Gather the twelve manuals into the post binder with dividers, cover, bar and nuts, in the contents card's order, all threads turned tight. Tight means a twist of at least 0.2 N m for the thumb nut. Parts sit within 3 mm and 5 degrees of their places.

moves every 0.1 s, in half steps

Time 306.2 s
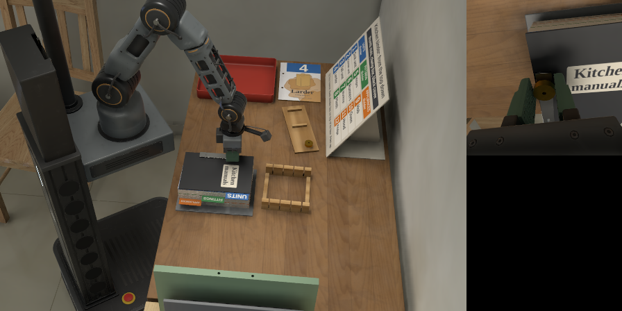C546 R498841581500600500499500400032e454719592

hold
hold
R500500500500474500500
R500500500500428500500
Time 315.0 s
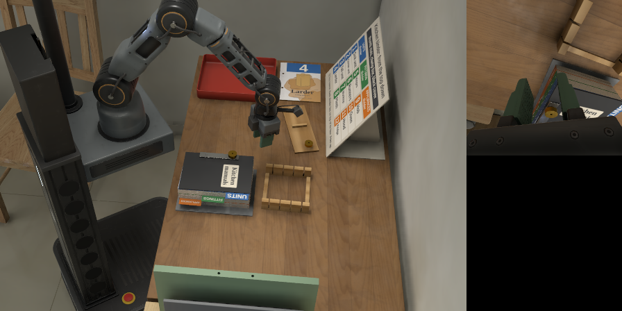C546 R523834591496600501542503409034e464726597

R602542552502488501500
R602542552501488498500
R602540552500488496500
R599536550500488493500
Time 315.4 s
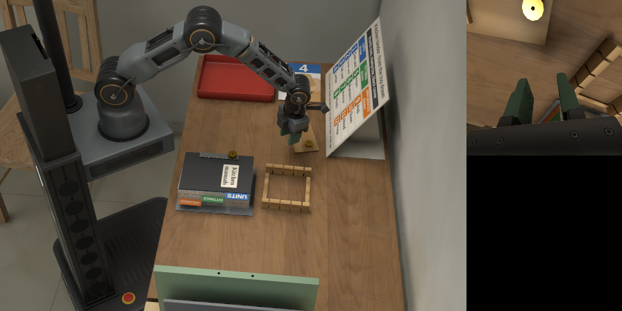C546 R545843602495600501549503413034e479742602

R584530543498488492500
R565526532500490493500
R544520524499494494500
R526514515
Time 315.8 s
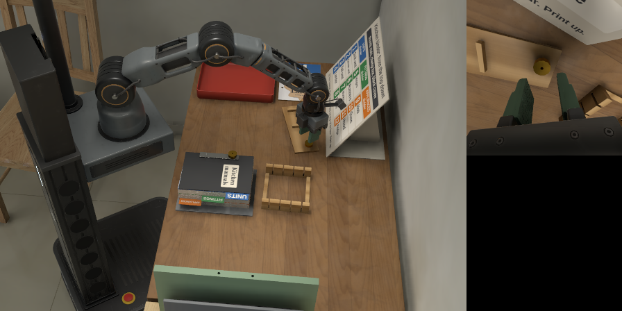C546 R559848609499600500555501417034e486756606

R513506509499498497500
hold
hold
hold
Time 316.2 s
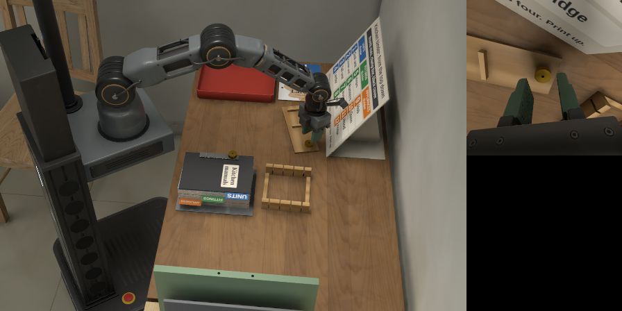C546 R561849610500600500556500417034e487758606

R498508499
R497516498
R494528498
R493534500
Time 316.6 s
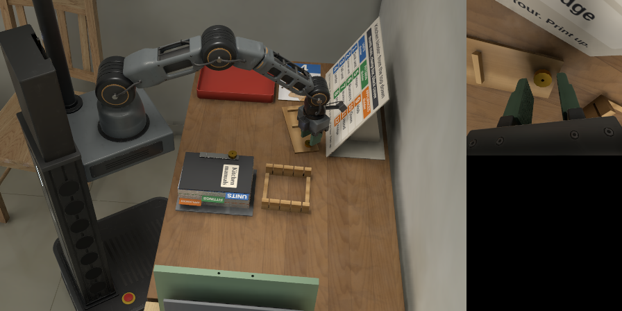C546 R560853610500600500556500417034e488759606

R496534500
R498528499
R500520500
R500516500501500498466
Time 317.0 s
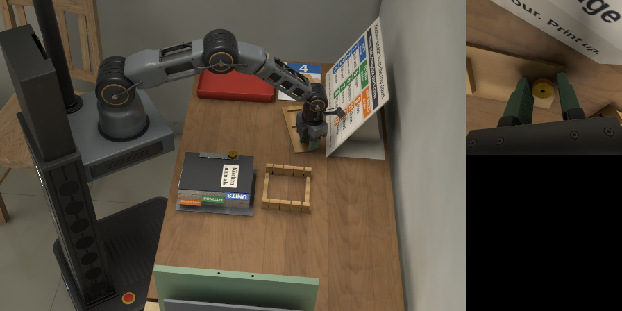C546 R560859610500600500556500417034e489762606

hold
hold
hold
hold
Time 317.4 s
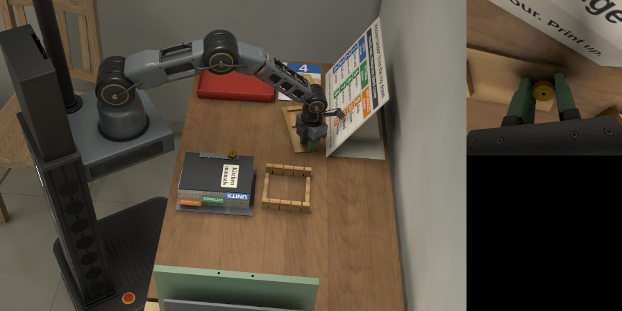C546 R560859610501600500556500417026e489763606

hold
R500498500
R500488500
R500476500
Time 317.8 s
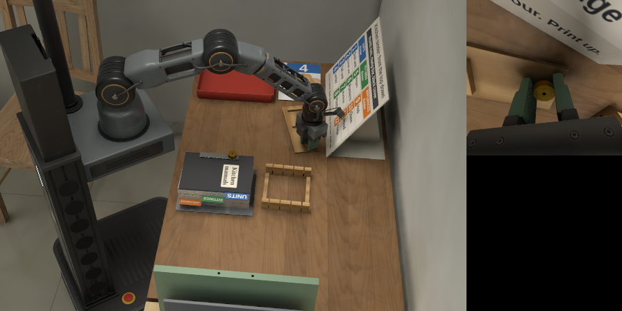C546 R560858610501600500556500417026e489762606

R496458500502490501500
R489448498502476501500
R479458491502456501500
R470476488502436501500
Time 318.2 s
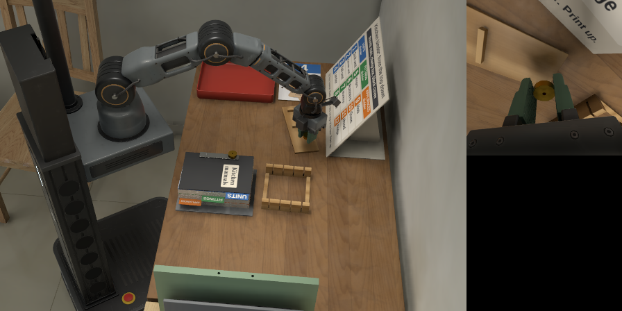C546 R556849609500600501574501433026e486754605

R464486486502426501500
R459486486502422501500
R458486485502420501500
R459486486503422502500
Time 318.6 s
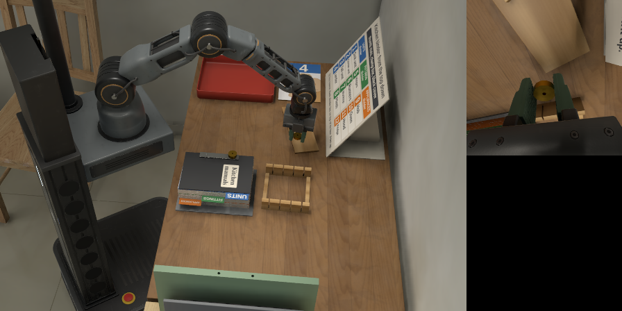C546 R548846606498600502599502485026e482746604

R459486486503422502500
R458486485504422500500
R455486485504420500500
R457486486503420499500
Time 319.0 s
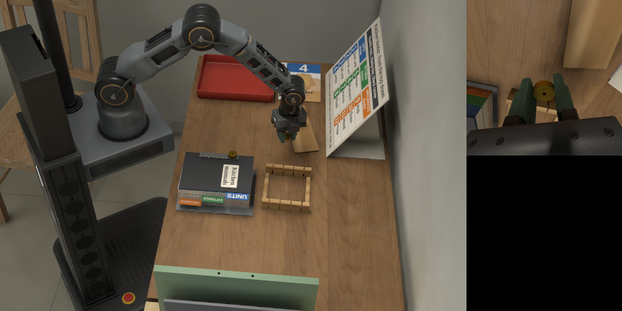C546 R539843603497600503591502542026e477739602

R457484486503420499500
R455482485503422502500
R455482485504420500500
R457482486504420500500
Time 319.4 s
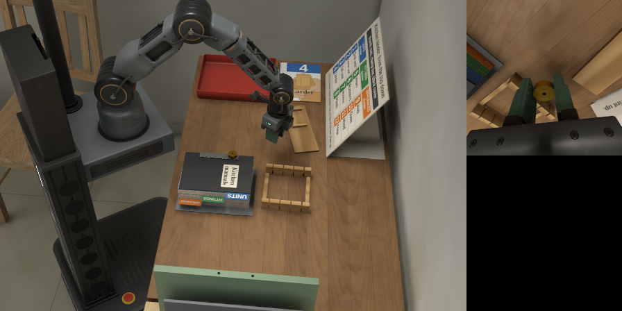C546 R529840600495600503552500585026e471732600

R457482486504422498500
R455482485504422498500
R454480487506422499500
R455480488506422499500
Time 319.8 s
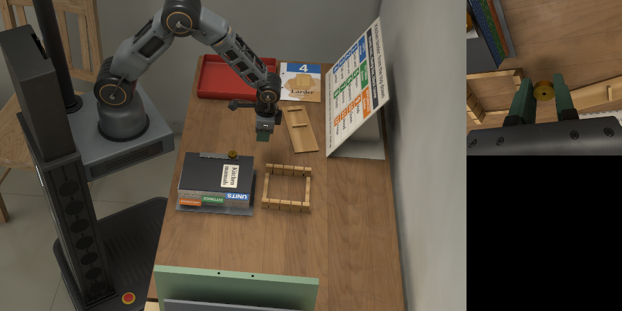C546 R520836597495600504497496600026e464726599

R457480486504420498500
R455482485504420498500
R454482487504420498500
R454482487502422497500
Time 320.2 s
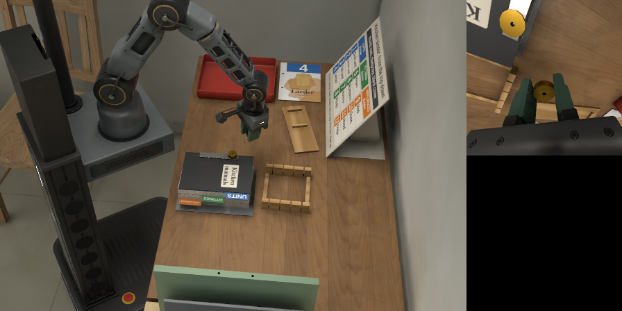C546 R510832594495600503442495581026e457720598

R455484485503422495500
R455488485503422495500
R455490485502422497500
R453490484502420497500
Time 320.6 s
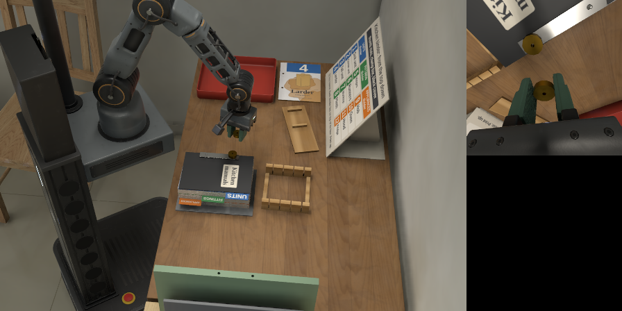C546 R500829591497600502407496536026e448715597

R453494484502420497500
R451498483500420496500
R451502483500420496500
R453504481500420496500
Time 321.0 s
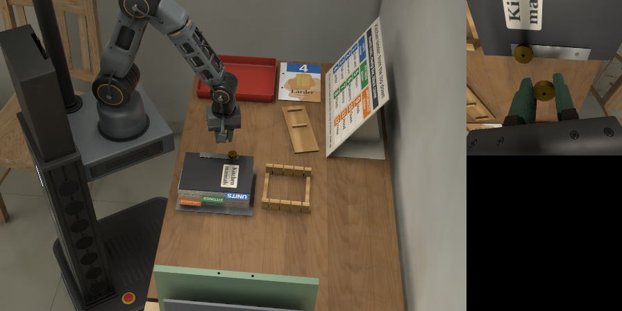C546 R490829587499600502403499477026e440712597

R453508481499422497500
R453510481499426497500
R459512486499436497500
R468510487498448499500
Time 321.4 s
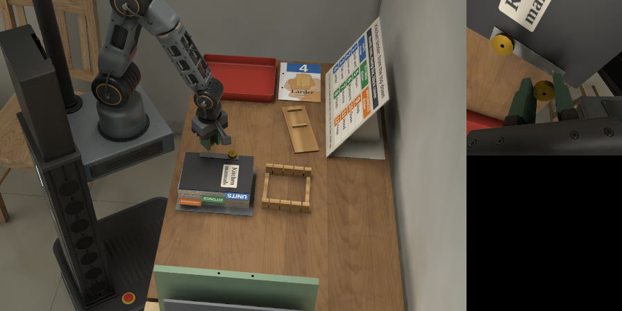C546 R480831583500600501426501432026e436711596

R478508490498464499500
R487506494498478499500
R492502497500488500500
hold
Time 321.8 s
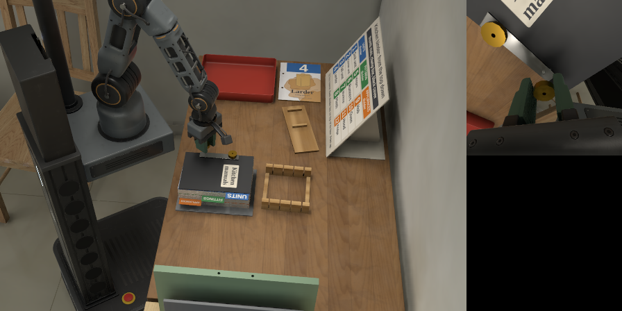C546 R478832582500600500438501422026e435710595

R500500500
hold
hold
R500508500
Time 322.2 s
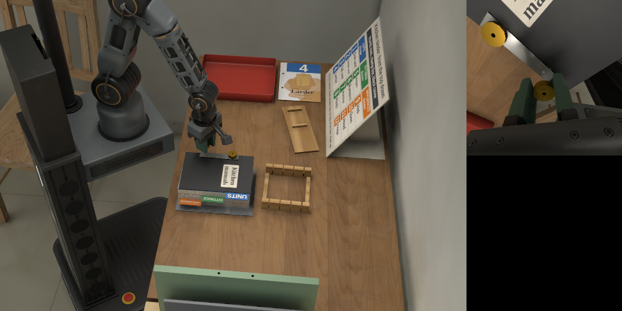C546 R478833582500600500437501422026e435710595

R502516501
R502526501
R502528501
R500524500
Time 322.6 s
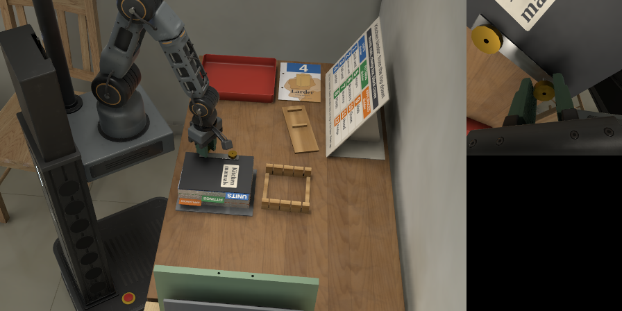C546 R478838582500600501437501422026e440712594

R500518500
R500512500
R500508500
R500504500
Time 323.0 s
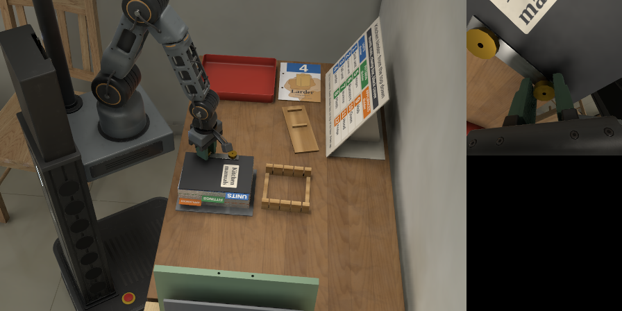C546 R478840582500600501437501422026e443714593

hold
hold
R500502500499548502500
R500502500499596502500
R500502500499616502500
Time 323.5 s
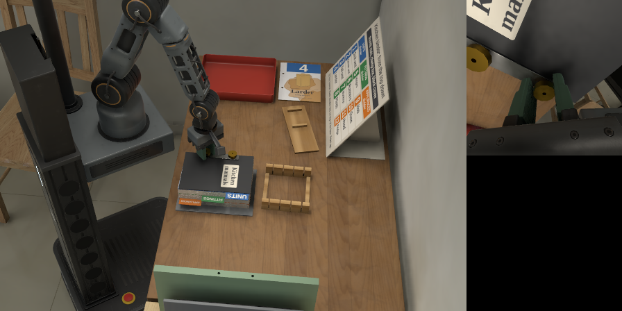C546 R478840582500600500415500448026e443714593

R500502500499618502500
R500502500499620502500
R500502500500620500500
R500502500500620500500
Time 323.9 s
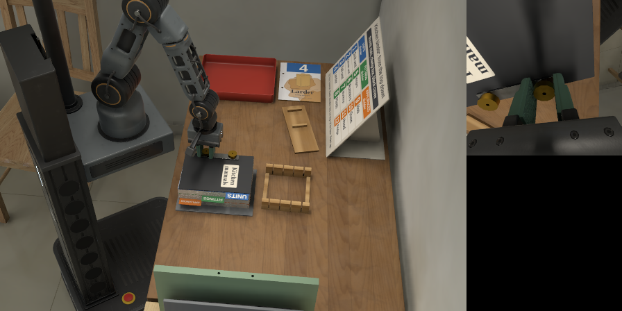C546 R478840582500600500405500531025e443714593

R500502500499620502500
R500502500499620502500
R500502500500618500500
R500502500500620500500
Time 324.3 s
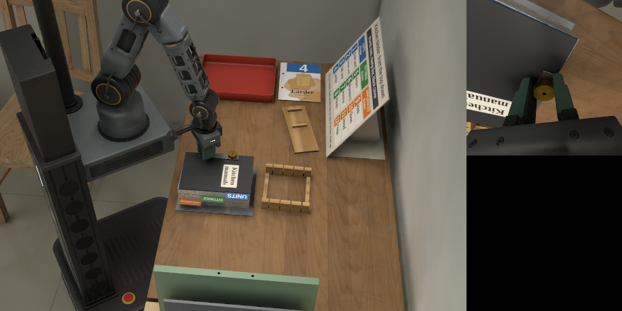C546 R478840582500600500463500593025e443714593

R500502500500618500500
R502502501500620500500
R502502501500620500500
R502502501500620500500
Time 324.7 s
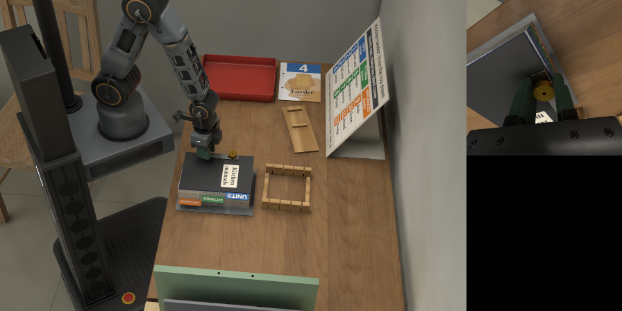C546 R478840582500600500548500588025e443714593

R502502501500618500500
R502502501500618500500
R502502501500620500500
R502502501500622500500
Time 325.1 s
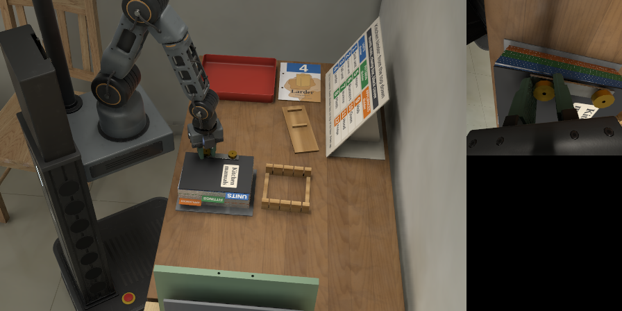C546 R478840583500600500598500521025e443714593

R502502501500620500500
R500502500500620500500
R501502498502618501500
R501502498502620501500
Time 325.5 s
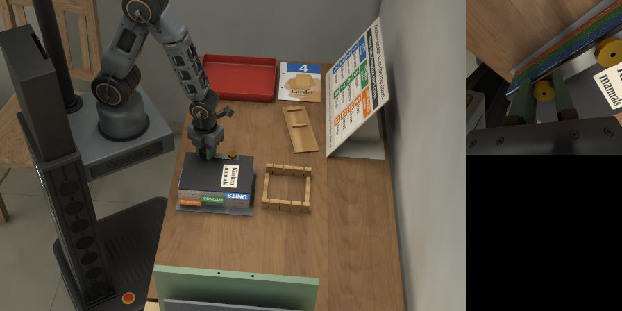C546 R478840582500600500579500438025e443714593

R501502498499620502500
R501502498499620502500
R500502500500612500500
R500502500500570500500
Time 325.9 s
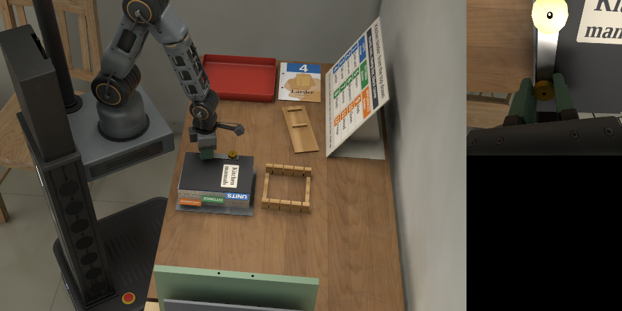C546 R478840582500600500505500400025e443714593

R500502500500528500500
hold
hold
R500502500500500500510
R500502500500500500508
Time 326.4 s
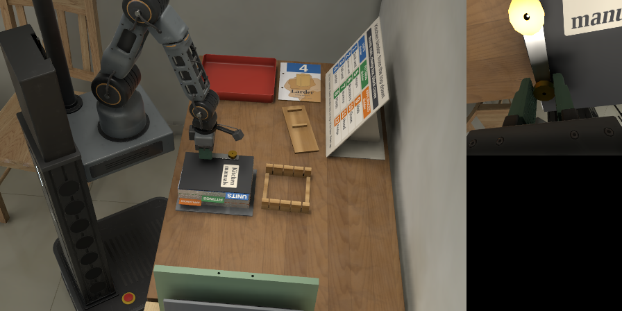C546 R478840582500600500493500400025e443714593

hold
hold
hold
hold
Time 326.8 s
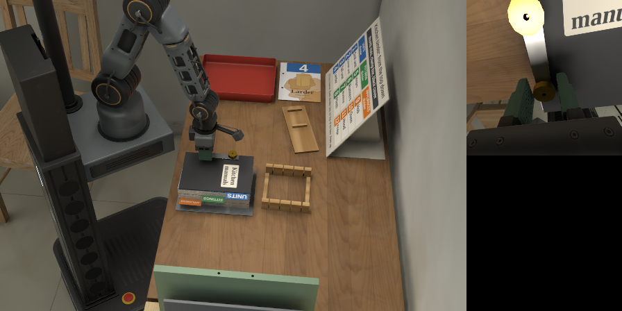C546 R478841582500600500493500400033e444714593

R500500500500492500500
R500500500500450500500
R500502500500406500500
R500502500500384500500
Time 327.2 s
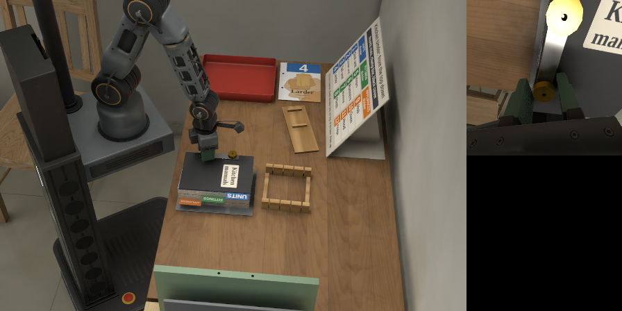C546 R478841582500600500539500408033e444714593

R500500500500380500500
R500500500500380500500
R500500500500380500500
R500500500500378500500
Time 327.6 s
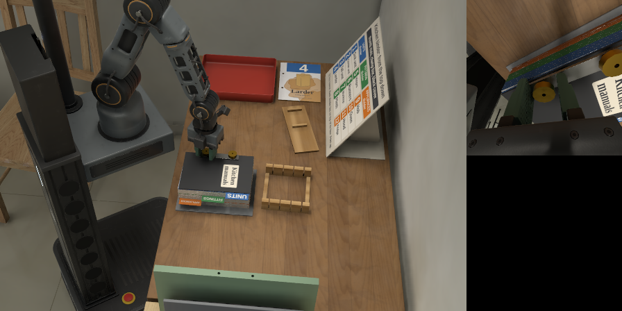C546 R478841582500600500596500472033e444714593

R500500500502378501500
R500500500502380501500
R500500500501380498500
R500500500501380498500
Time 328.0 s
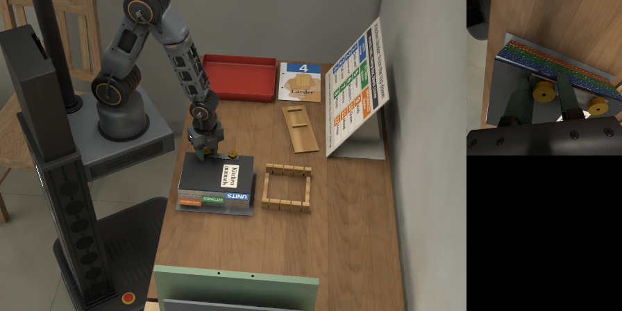C546 R478841582500600500582500557033e444714593

R500500500500378500500
R500500500500380500500
R500500500500378500500
R500500500500378500500
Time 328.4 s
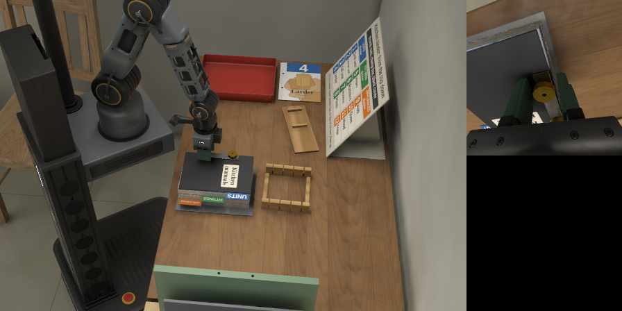C546 R478841582500600500507500600033e444714593

R500500500500378500500
R500500500500380500500
R500500500500378500500
R500500500500380500500
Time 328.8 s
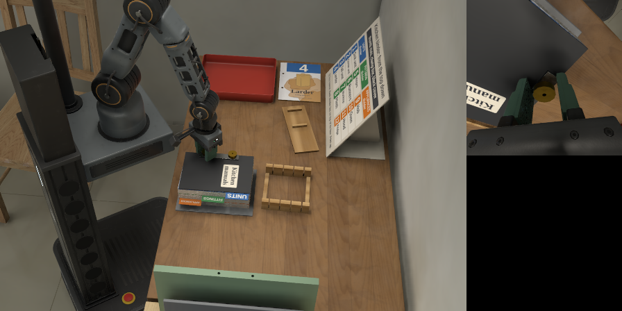C546 R478841582500600500427500568033e444714593

R500500500500380500500
R500500500500378500500
R500500500500380500500
R500500500500380500500
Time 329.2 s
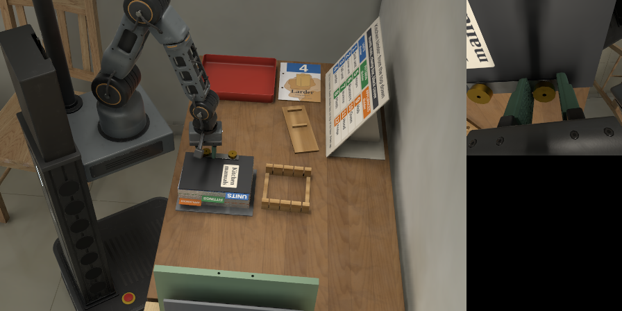C546 R478841582500600500401500486033e444714593

R500500500500380500500
R500500500502380501500
R500500500502388501466
R500500500501428498500
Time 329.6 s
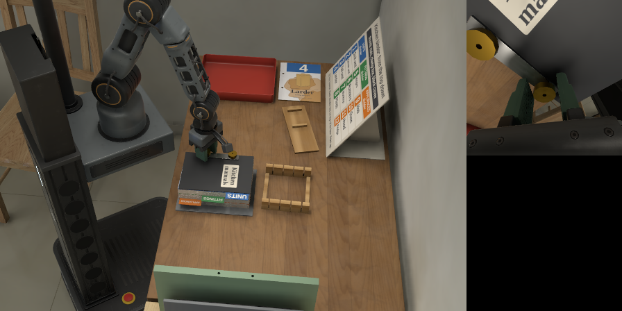C546 R478841582500600500443500418033e444714593

R500500500501474498500
R500500500500496500500
hold
hold
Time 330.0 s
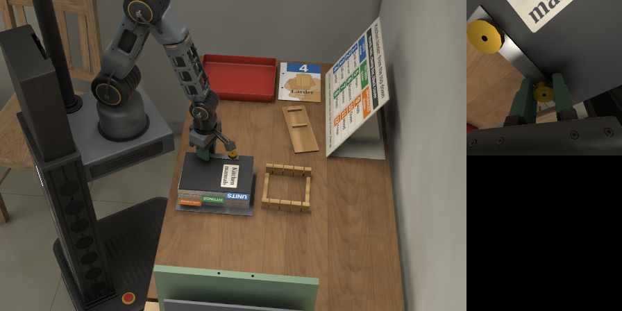C546 R478841582500600500447500415024e444714593

R500500500500508500500
R500500500500550500500
R500500500500594500500
R500500500499616502500
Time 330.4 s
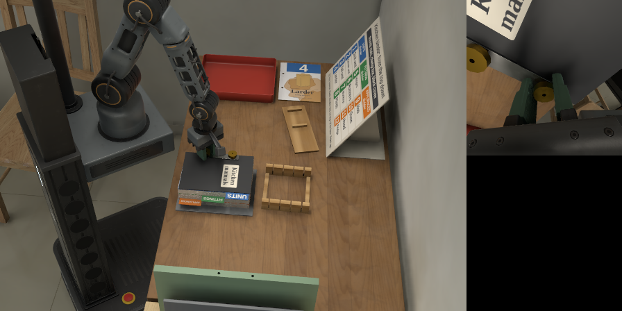C546 R478841582500600500415500447024e444714593

R500500500499622502500
R500500500499620502500
R500500500499620502500
R500500500499620502500
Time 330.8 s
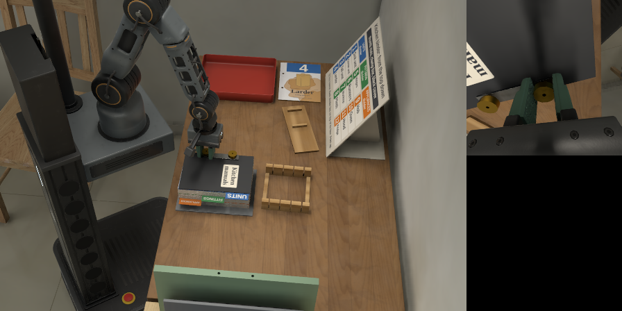C546 R478841582500600500406500533024e444714593

R500500500499620502500
R500498500499622502500
R500498500500620500500
R500498500500620500500
